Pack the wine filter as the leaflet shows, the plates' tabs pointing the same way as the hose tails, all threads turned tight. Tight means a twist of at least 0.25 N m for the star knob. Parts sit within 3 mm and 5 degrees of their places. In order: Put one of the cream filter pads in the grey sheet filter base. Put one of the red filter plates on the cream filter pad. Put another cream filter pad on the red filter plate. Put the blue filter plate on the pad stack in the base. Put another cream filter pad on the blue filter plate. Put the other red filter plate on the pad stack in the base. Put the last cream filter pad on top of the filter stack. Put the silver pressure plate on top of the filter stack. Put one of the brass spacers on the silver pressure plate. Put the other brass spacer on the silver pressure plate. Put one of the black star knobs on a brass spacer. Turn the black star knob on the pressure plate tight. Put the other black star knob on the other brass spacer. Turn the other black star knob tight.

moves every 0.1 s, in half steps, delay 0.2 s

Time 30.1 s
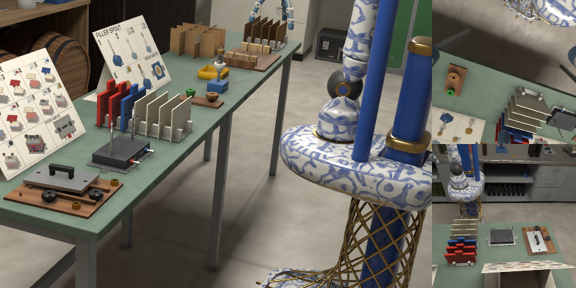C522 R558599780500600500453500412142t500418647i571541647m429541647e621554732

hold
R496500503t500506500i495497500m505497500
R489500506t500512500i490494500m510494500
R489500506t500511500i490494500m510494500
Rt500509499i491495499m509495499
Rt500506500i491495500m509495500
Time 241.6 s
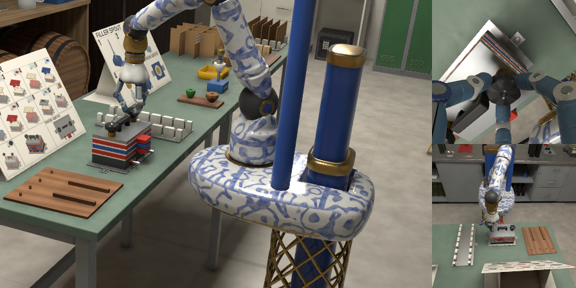C522 R448663707500600498596499473030t500477646i519511646m478511647e504562663

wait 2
R502498502t500516493i480491490m521488489
R502496502t500506498i493497497m508496497
R502488502t500499500i501500500m499500500
R502480500500490500500t500499500i501501500m499500500
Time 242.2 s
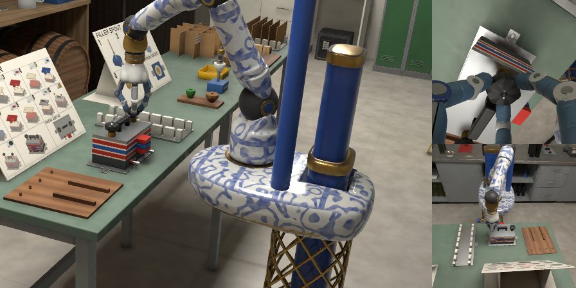C522 R448662707501600499593499464031t500477646i519511646m478512647e504562662

R502482500498450500500t500499500i501501500m499501500
R500494500498408500500t500498500i502501500
R498500502498390500500t500497500i504502500m498502500
R500500500498386500500t500497500
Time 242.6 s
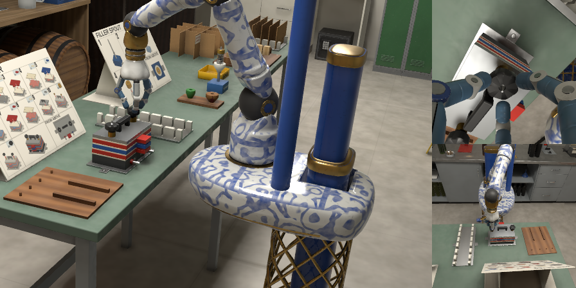C522 R449660707501600499599499490034t500475647i521512646m477512647e507561665

R500500498498386502500
R500500500498386502500
R500498500498386500500
R500500500498386500500
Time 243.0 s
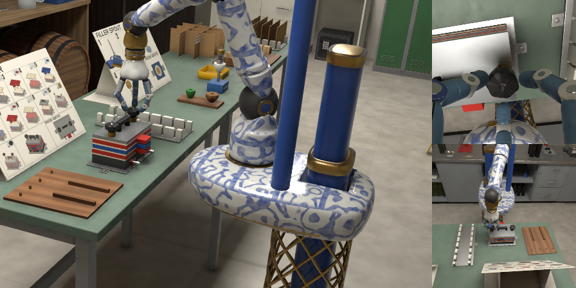C522 R449660707501600499571500570040t500472647i524514646m475514647e509559670

R500500500498386502500
R500500500498386502500
R500500500498386500500
R500500500500386500500
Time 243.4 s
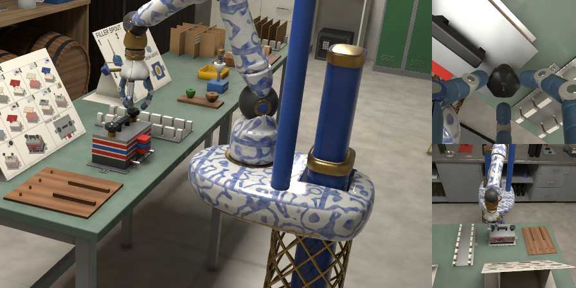C522 R448660707501600499491501600041t500472647i524514646m475514647e511559673

R500498500498386502500e502498504
R500498500498386500500
R500500500500386500500
R500500500498386500500
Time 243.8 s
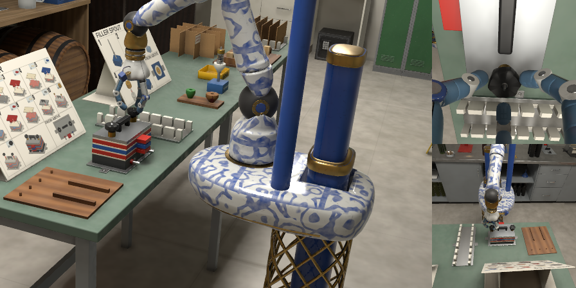C522 R449659707500600499417501556041t500472647i524514646m475514647e511558675

R500500500498386500500
R500500500498386500500
R500500500498386502500
R500500500498386502500
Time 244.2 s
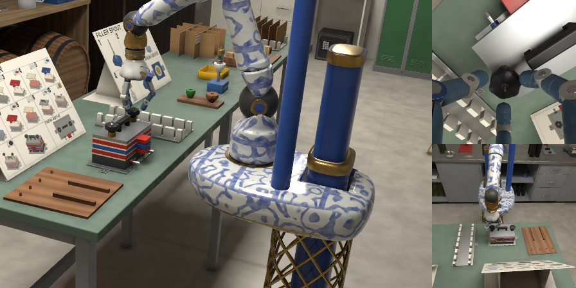C522 R448660707501600499404501472041t500472647i524514646m475514647e512558677

R500500500500386500500
R500500500500386500500
R500500500498386502500
R500500500498394502500
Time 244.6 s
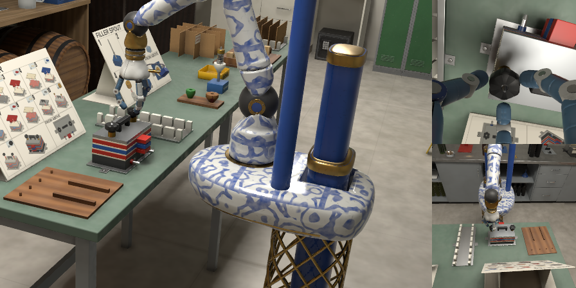C522 R448660707501600499461499408041t500472647i524514646m475514647e513558679

R500504500500434500500
R500510500500478500500
hold
hold
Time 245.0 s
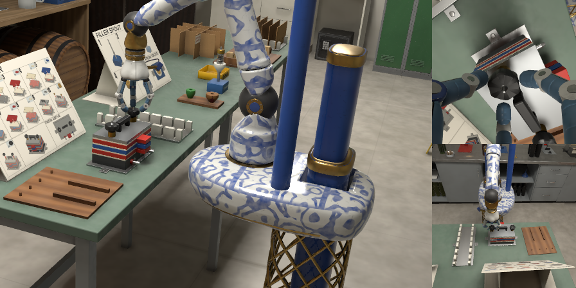C522 R448660707501600499523499403041t500472647i524514646m475514647e513558681

hold
R500504500t500505500i496498501m505497500
R500508500500502500500
R502506500500516500500t500505500i496498500m506497500
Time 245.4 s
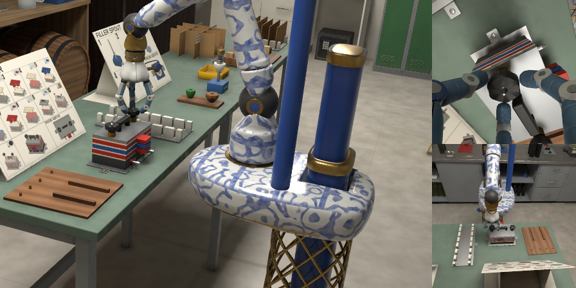C522 R448661707501600499522498403039t500473647i524514647m476514647e513558681

R502500500502532500500t500501499i498499499m502499499
R500500500502538500500t500509496i489493494m512493494
R500502500500538500500t500516493i481489490m520488489
R500502502500538500500t500516493i480490490m520487489
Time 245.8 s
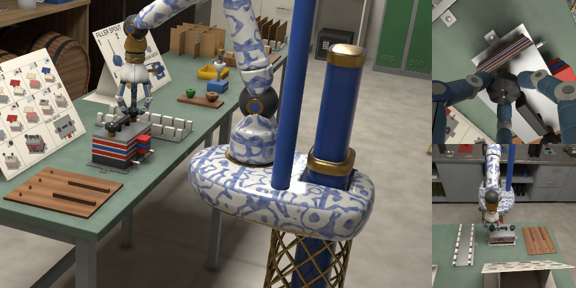C522 R448662707500600499503499400033t500476647i521512646m479513647e513558680

R502502502500544498500m518487490
R502502500500566498500m518486490
R500502500502592500500t500517493i479488489m521485488e494502486
R500502500502604500500t500519492i476487487m524483486
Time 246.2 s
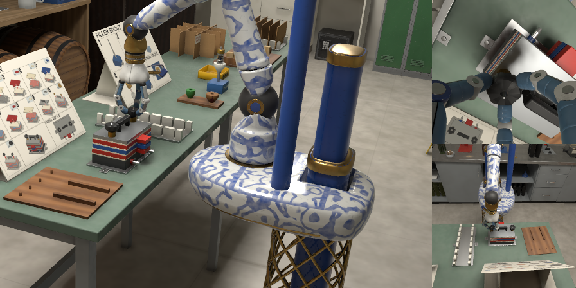C522 R448662707501600499465499406031t500477646i520512646m480513646e512558680

R500502502500604500500t500521490i474486485m525482484
R500502502500604498500
R500502502502606498500
R500502502502606500500
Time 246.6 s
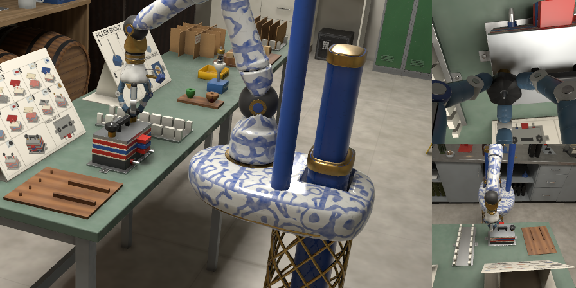C522 R448663707501600499408500460030t500477646i520512646m480512646e511559677

R502502502500604500500
R502502502500604500500
R502502502502606498500
R502500502502606498500
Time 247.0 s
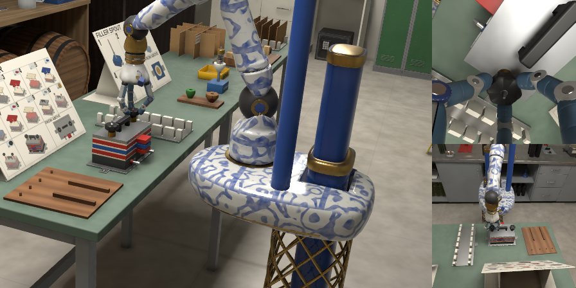C522 R448663707500600499408501539030t500477646i520511646m480512646e510559675

R502500502502604500500
R502502502502606500500e492504482
R502502502500606498500i474487485m524481484
R502500502500606498500
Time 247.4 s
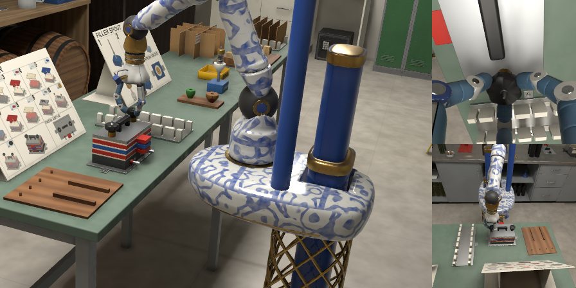C522 R448663707500600499465501594030t500477646i520511646m480512646e509559672

R502500502502606500500
R504500502502604500500
R504500502502604498500
R502500502502606498500
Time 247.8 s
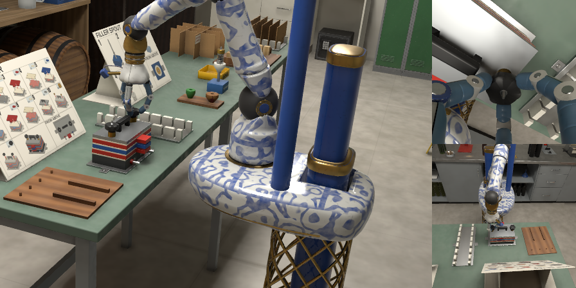C522 R448663707500600499544501590030t500477646i520511646m480511646e507560669

R502500502502606500500
R504500502502604500500e486508472
R502500502500604498500i476487486
R502500500500606498500
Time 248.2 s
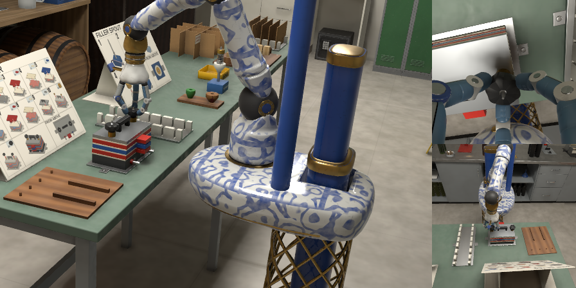C522 R448663707500600499595500530030t500476646i519511646m479510646e505561664

R502500502502598500500
R502500500502560500500
hold
R500500502500502498500
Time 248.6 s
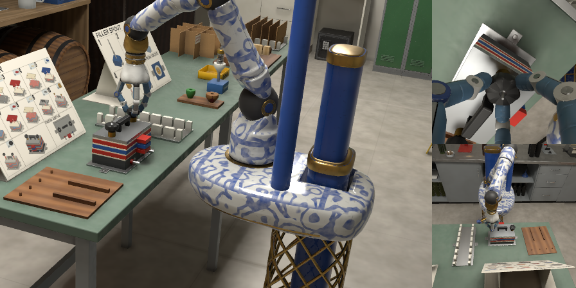C522 R448663707500600499594500465030t500476646i519511646m478510646e502563659

hold
hold
R502498502t500517493i483489491m520487489
R502496502t500506498i494496498m507495497
R500486502t500499500i501500500m500501500
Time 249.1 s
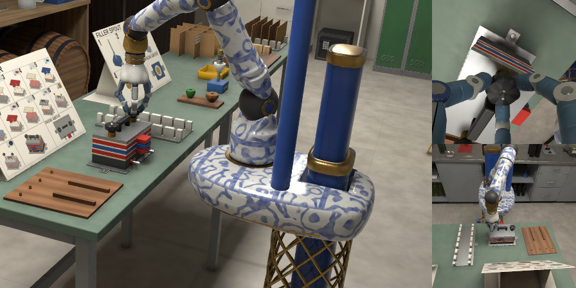C522 R448663707501600499593499464030t500476646i518512646m478510646e502564659

R500478502500492500500t500499500i501501500m499500500
R500482500500452500500t500499499i501501499m499500499
R500496498498408500500t500497500i503502500m498501500
R500500500498388500500i504502500m498502500
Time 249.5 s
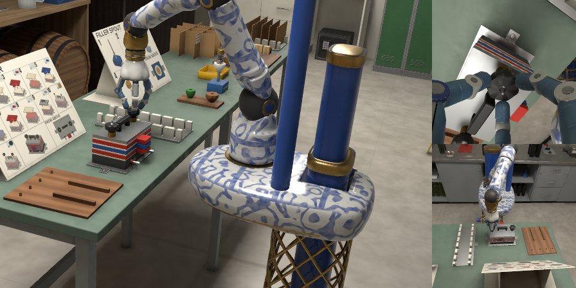C522 R449660707501600499598499480033t500475646i520512646m477511647e504562660

R500500502498386500500i504501501m499502500
R500500500498386500500t500499500m500502500
R500500498498386502500
R500500500498386502500t500499500
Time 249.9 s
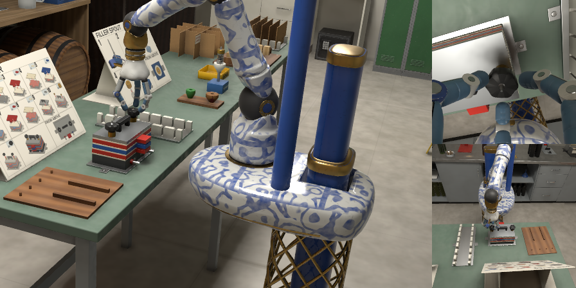C522 R448660707501600499578500562039t500472646i524514646m475513646e507560667

R500500500498386500500
R500500500500386500500
R500500500498386502500
R500498500498386500500
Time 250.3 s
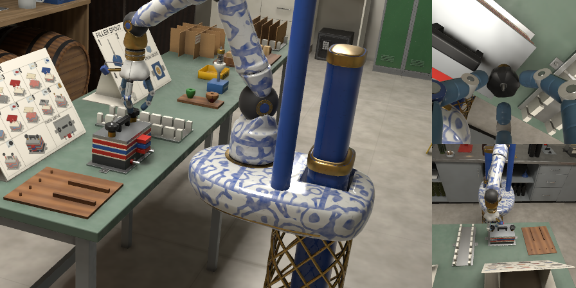C522 R448660707501600499502501600040t500472646i524514647m476514647e510559671

R500500500498386500500
R500500500498386500500e502500506
R500500500498386500500
R500500500498386500500
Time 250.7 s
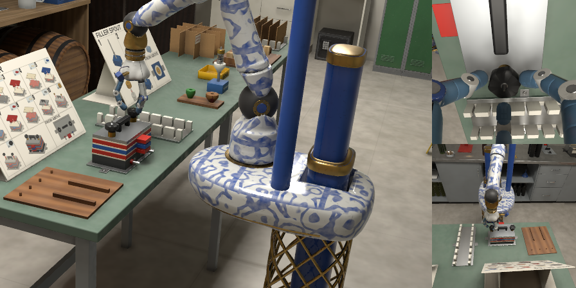C522 R449660707501600499424501565040t500471646i524514647m476514647e511559674

R500500500498386502500
R500500500498386502500
R500498500500386500500
R500498500500386500500
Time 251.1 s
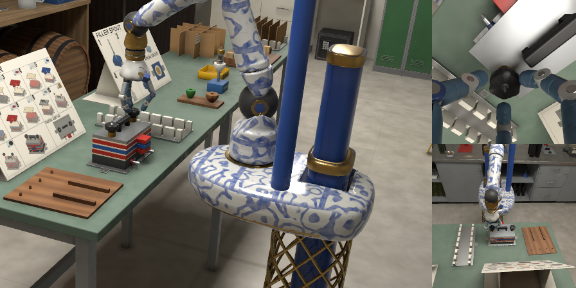C522 R449660707500600499402500482040t500471646i524514647m476514647e512558676

R500500500498386500500
R500500500498386500500
R500500500498384502500
R500500500498386502500
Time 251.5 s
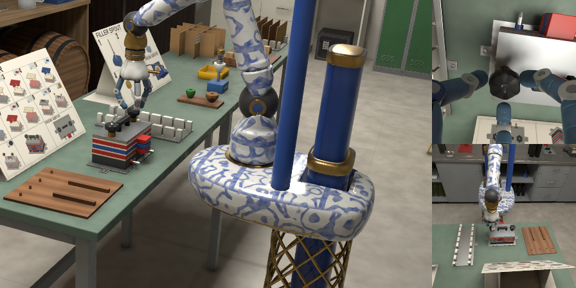C522 R448660707501600499451499413040t500471646i524514647m476514647e513558678

R500502500500394500500
R500506500500434500500
R500510500
hold
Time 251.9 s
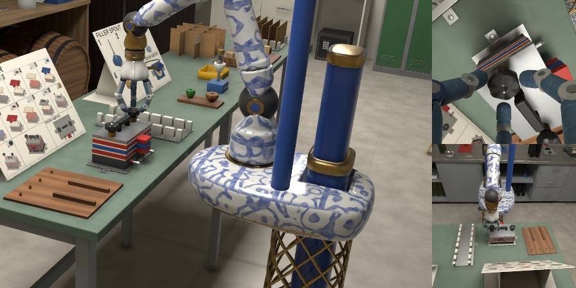C522 R448661707501600499521499402040t500471646i524514647m476514647e513558680

hold
hold
R502504500t500502500i498499500m502499500
R502508500500502500500t500504500i496498500m504498500
R500504500500516500500t500504500m504498500
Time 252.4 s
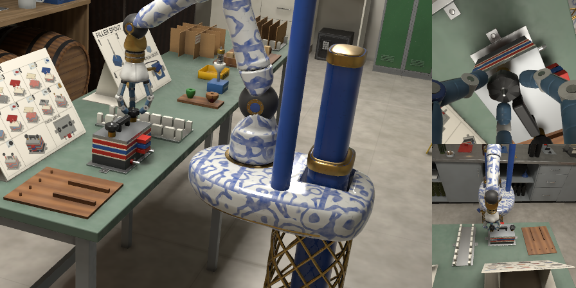C522 R448661707501600499522499402040t500472646i524514647m476514647e513558680

R500500500500530500500t500504500i496498500m500501500e496500490
R500500500500536500500t500500501i499500500m501499500
R500500500502538500500t500507497i489494495m511492495
R500502500502540500500t500514493i481490490m519488490
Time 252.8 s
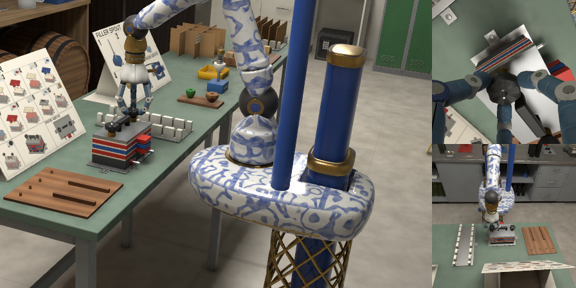C522 R448662707501600499507498400035t500475647i521512647m477514647e512559679

R500504500500544500500t500515493i480490490m519488490
R500502502500566500500
R500500502500592498500t500515494i480490490m519488490
R500502500502602498500t500517492i477488487m522486488
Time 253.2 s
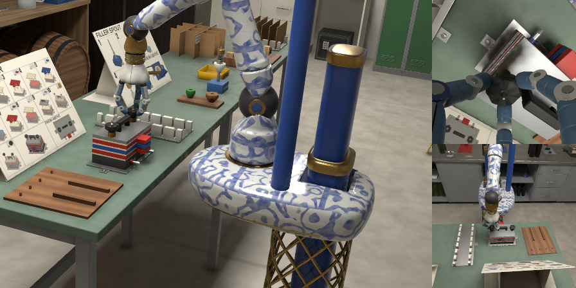C522 R448663707500600499472499404031t500477646i520511646m479513646e511559678

R500502500502604500500t500519491i475487485m524485486
R500500502502606500500i474486484m525484485
R500500502500606500500i474487485
R500500502500604500500
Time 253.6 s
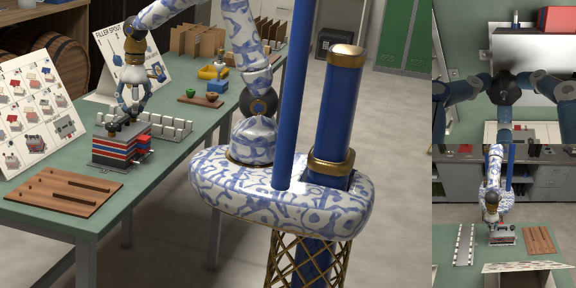C522 R448663707500600499413500452031t500477646i520511646m480513646e511559676

R502500502502604498500
R502500502502604498500
R502500502500606500500
R502500502500606500500e490502482
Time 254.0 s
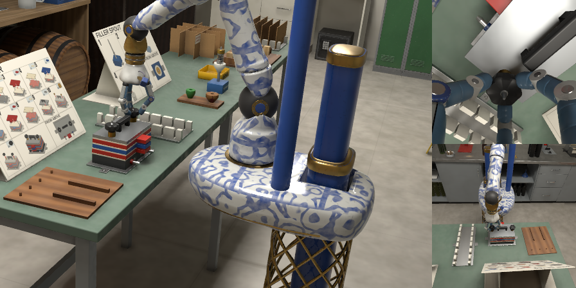C522 R448663707501600499405501530031t500477646i520511646m480513646e510559674

R502500502502604498500
R502500502502604498500
R502500504502606500500
R502500502502606500500
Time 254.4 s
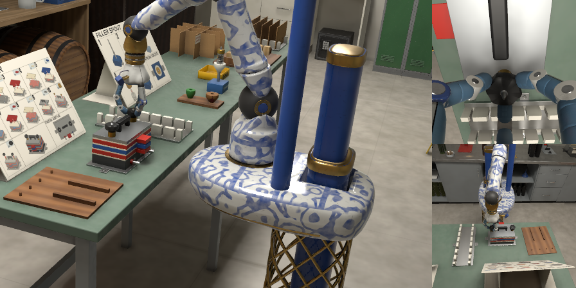C522 R448663707501600499456501590030t500477646i520510646m480513646e508560671

R504500502500604498500
R504500502500604498500
R502500502502606498500t500521490i473489485m523485486
R502500502502604500500
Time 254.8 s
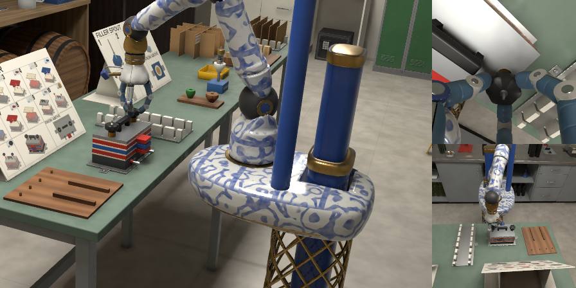C522 R448663707501600498534501594030t500476646i521510646m480512646e506561667

R504500502502604500500
R504500502502606498500e482512468
R502500502502606498500
R502500502502604500500m525486485
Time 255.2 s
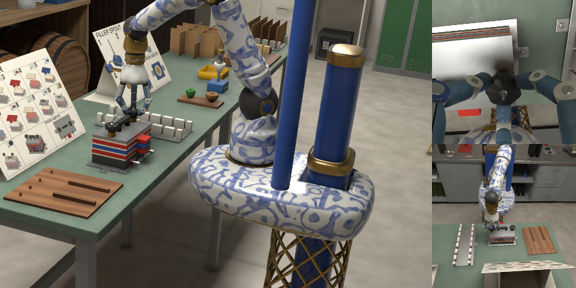C522 R448663707500600499592500540030t500476646i520511646m479511646e503562662

R504498502500596500500
R502498500500560500500
R502498500500522498500i476487486m527487485
hold
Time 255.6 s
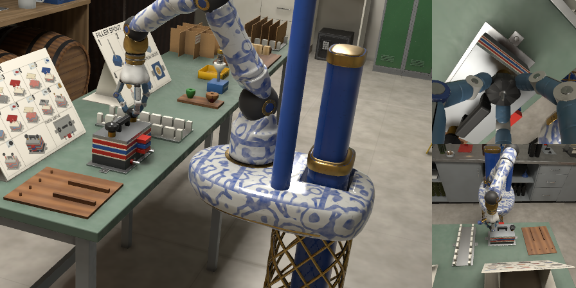C522 R448663707500600499595499468030t500477646i519511646m478511646e500565656

hold
R502498502500498500500t500516493i481490490m521490490
R502494502t500505498i493496497m507496497
R502486502t500499500i501500500m499500500
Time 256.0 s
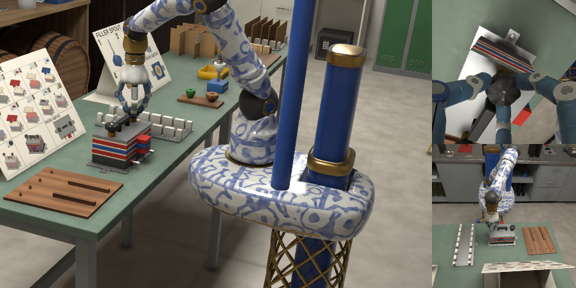C522 R448663707501600499593499464031t500476646i519511646m478512646e500565656

R502478500500490500500t500499500i501500500
R502482500500450500500t500499500i502501500m500501500
R500496500500408500500t500498500i504502500m499501500
R498500500498390500500i504502500
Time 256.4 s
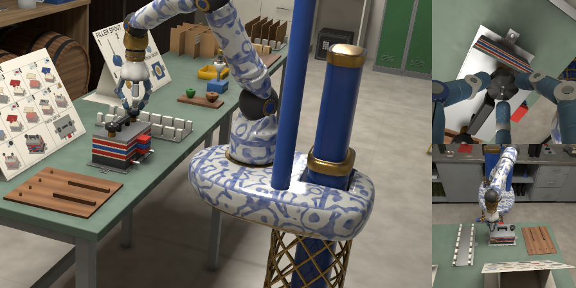C522 R449660707501600499598499480033t500475646i520511646m477512646e502563658

R500500498498386500500t500498500m499501500
R500500500498384500500i502501501m499501500
R500500500498386500500
R500500500498386502500t500499500
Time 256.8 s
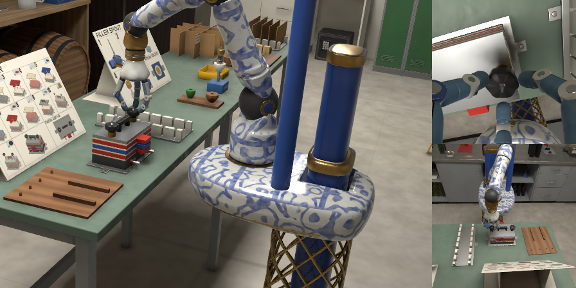C522 R449660707501600499578500562039t500473646i524513646m476514647e506561665

R500498500498386502500
R500498500498386500500e506498512
R500500500498386500500
R498500500498386500500
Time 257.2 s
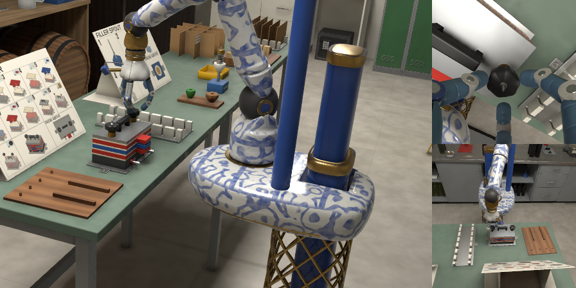C522 R449660707501600499501501600040t500472646i525514647m475514647e509559669

R500500502498386500500
R500500500498386502500
R500500498498386502500
R500500500500386500500
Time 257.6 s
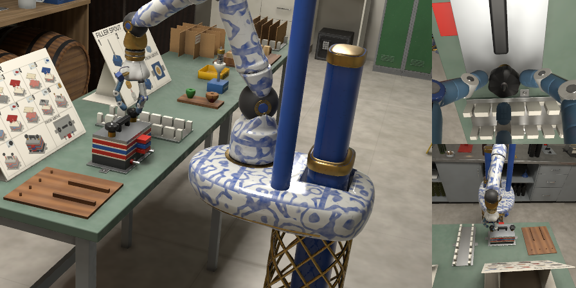C522 R448660707501600499424501564041t500472646i525514647m475514647e510559673

R500500500500386500500
R500500500498386500500
R500500500498388500500
R500498500498386500500
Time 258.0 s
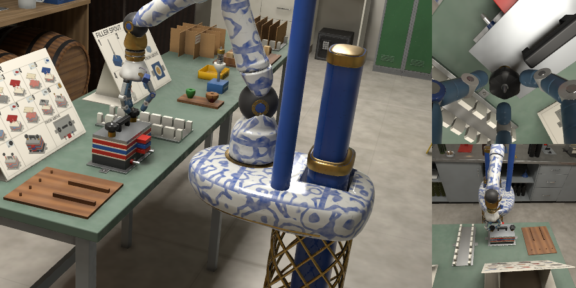C522 R449660707501600499402501482041t500472646i525514647m475514647e511558675

R500498500498386500500
R500500500498386502500e502500502
R500500500498386502500
R500500500500386500500
